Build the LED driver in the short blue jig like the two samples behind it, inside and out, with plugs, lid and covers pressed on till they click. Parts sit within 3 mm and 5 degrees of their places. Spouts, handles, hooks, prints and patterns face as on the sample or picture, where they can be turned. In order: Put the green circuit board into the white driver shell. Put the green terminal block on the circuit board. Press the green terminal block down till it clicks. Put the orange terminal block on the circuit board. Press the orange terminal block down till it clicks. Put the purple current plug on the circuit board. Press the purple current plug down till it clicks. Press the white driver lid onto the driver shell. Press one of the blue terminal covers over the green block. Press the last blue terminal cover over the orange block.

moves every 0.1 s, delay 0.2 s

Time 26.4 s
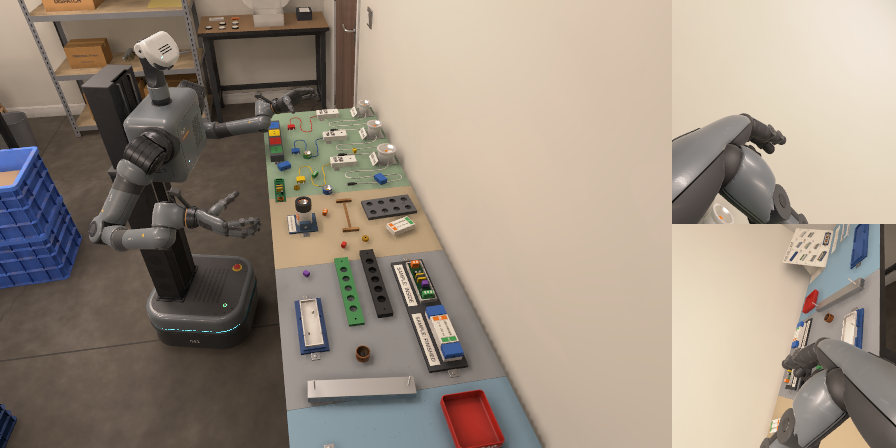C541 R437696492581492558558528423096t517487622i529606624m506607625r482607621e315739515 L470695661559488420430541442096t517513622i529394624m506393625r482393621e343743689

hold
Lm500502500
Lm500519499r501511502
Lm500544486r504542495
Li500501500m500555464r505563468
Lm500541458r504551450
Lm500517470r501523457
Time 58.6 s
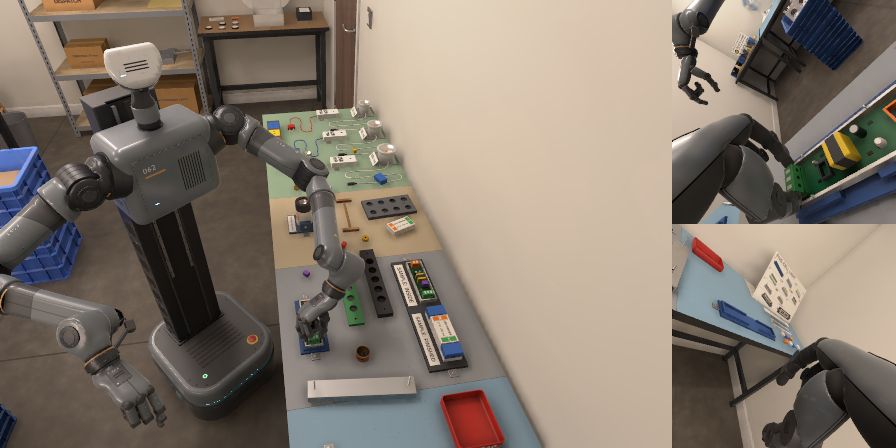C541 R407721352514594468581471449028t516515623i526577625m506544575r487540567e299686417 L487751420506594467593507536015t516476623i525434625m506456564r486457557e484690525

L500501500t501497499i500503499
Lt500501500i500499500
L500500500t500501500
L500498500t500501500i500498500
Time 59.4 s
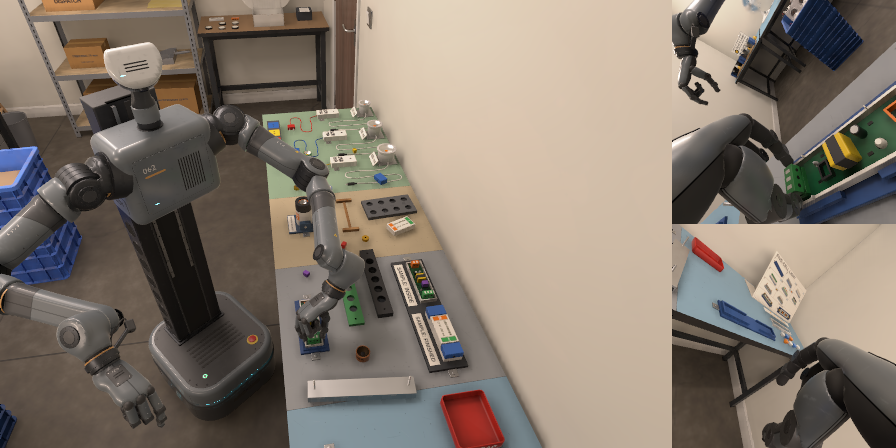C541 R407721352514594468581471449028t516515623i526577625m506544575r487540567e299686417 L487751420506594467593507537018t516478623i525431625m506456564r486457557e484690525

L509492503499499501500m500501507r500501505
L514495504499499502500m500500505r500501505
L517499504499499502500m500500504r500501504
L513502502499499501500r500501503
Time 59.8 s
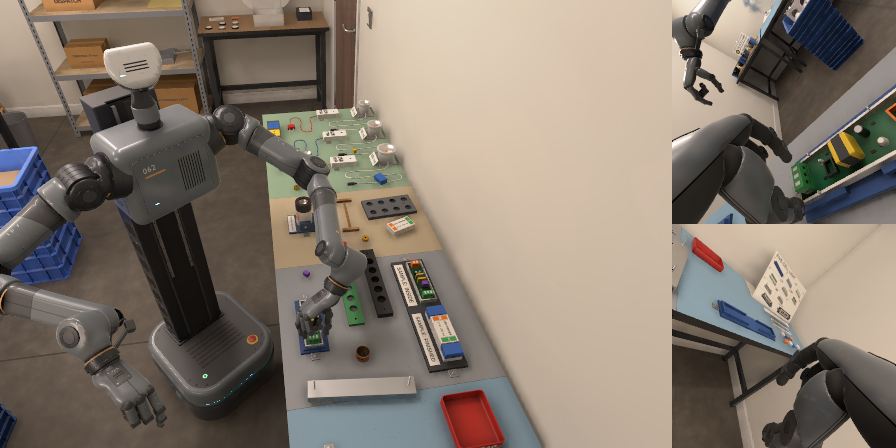C541 R407721352514594468581471449028t516515623i526577625m506544575r487540567e299686417 L489747421506594467593508537026t517483623i526424625m506457571r487458562e485689526

L507504501m500500501
L503506501
L501508501
L500511501
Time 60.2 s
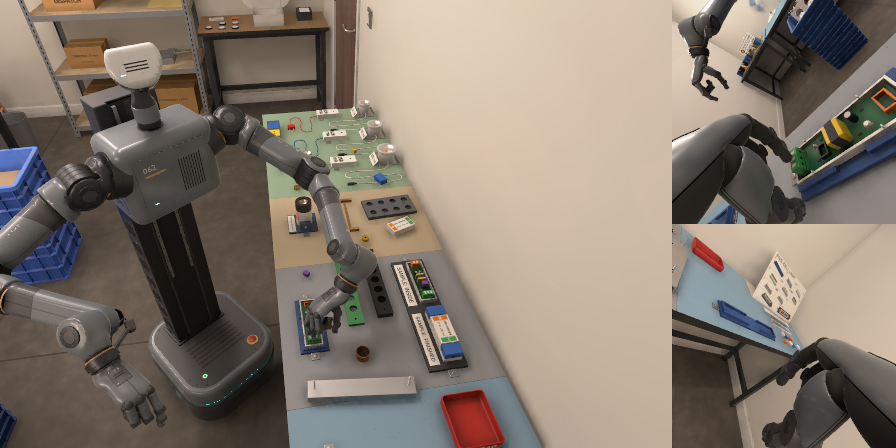C541 R407721352514594468581471449028t516515623i526577625m506544575r487540567e299686417 L495748422504594466592510538027t517484623i526424625m506457575r487460566e485689525

L501515501
L501518501501500500500
L501519501i500500501
L502520501
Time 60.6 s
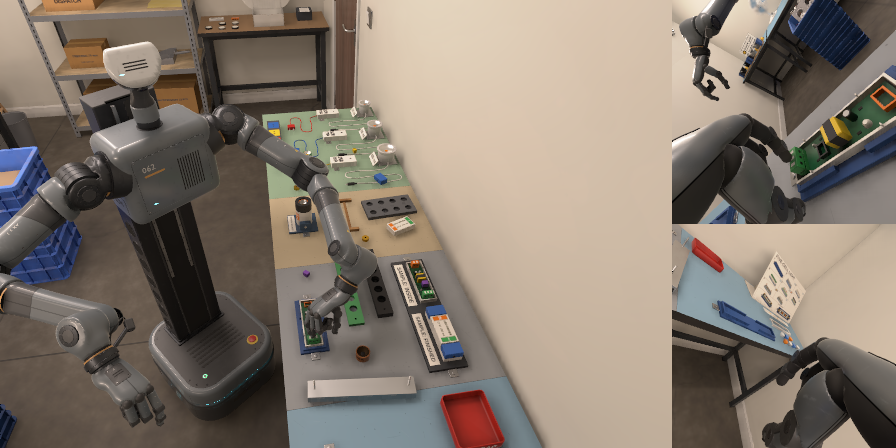C541 R406721353514594468581470449028t516515623i526577625m506544575r487540567e299686417 L495749422503593464592512538027t517484623i526424624m506457575r487460566e484690524

L502518501
L502513501
L501507501e503497504
L501501501i500498501
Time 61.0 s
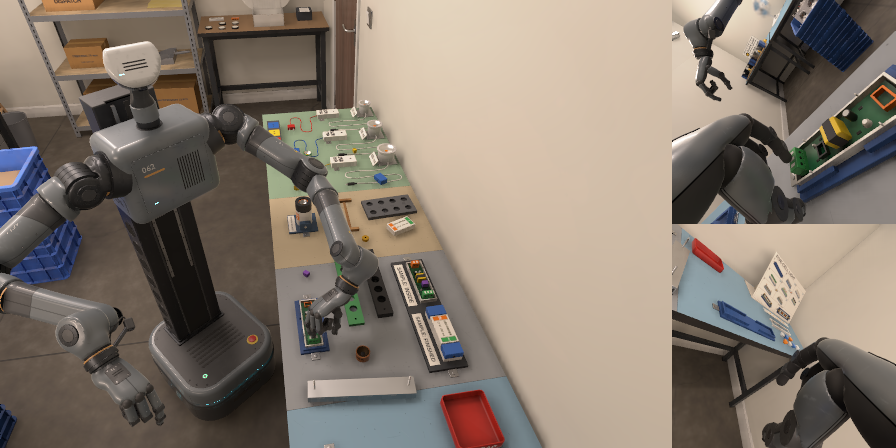C541 R406721353514594468581470449028t516515623i526577625m506544575r487540567e299686417 L495749422502593464592513538026t517484623i526425624m506457575r487460566e484690524

L500497501i500498501
L500496501
hold
Li500501499
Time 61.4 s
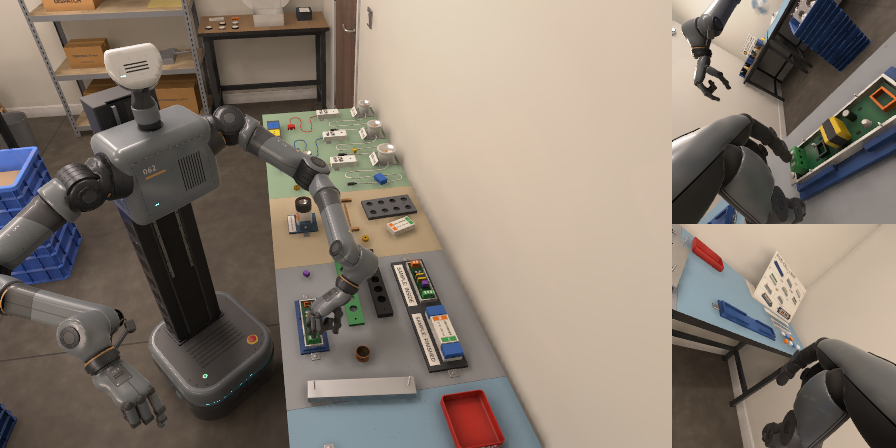C541 R407721352514594468581471449028t516515623i526577625m506544575r487540567e299686417 L495748422503594465592511538027t517484623i526423626m506457575r487460566e485689525

hold
hold
L500500500e496508499
Le491517498
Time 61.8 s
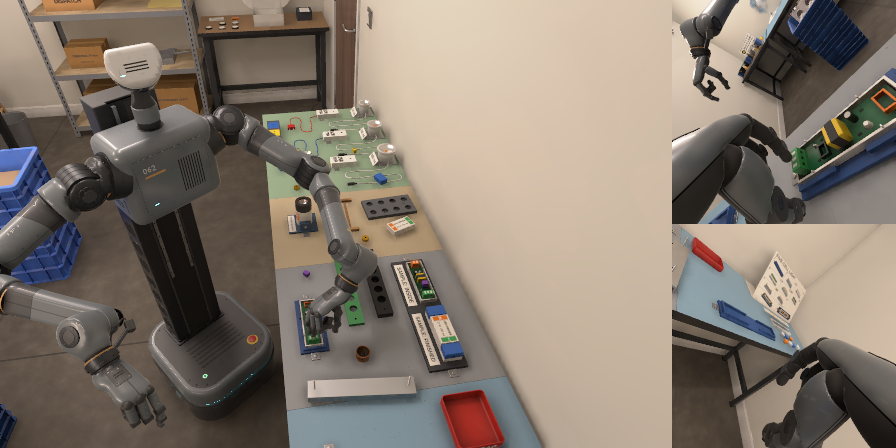C541 R407721352514594468581471449028t516515623i526577625m506544575r487540567e299686417 L495748422504594465592510538027t517484623i526424625m506457575r487460566e485688526

Le488520497
Le487519496
Le487518495
L501501500e489514496
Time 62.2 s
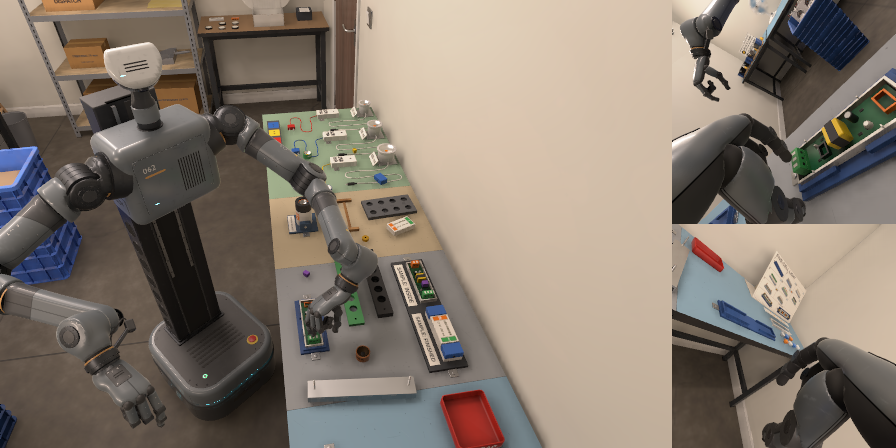C541 R407721352514594468581471449028t516515623i526577625m506544575r487540567e299685417 L495747422503594465592511538027t517484623i526424625m506457575r487460566e480696524

Le495506498
hold
hold
L500494500t500503500i500496500
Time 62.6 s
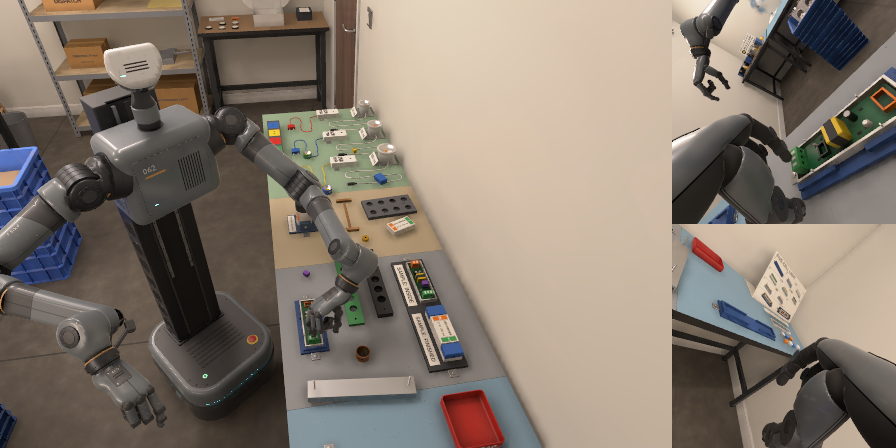C541 R407721352514594468581471449028t516515623i526577625m506544575r487540567e299686417 L495748422504594465592511538027t517484623i526424625m506457575r487460566e478700523

L499486501500499500500
L499475502499497500500t500503500
L500465505498495499500
L500458518498492500500
